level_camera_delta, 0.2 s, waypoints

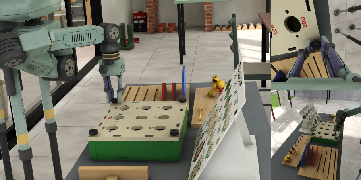R -114 509 1602, 0 100 0, -92 0 39, 25. Base. Camera 611, -2 29 96, 100 7 0

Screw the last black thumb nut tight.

R499499500500511500475 B500500500
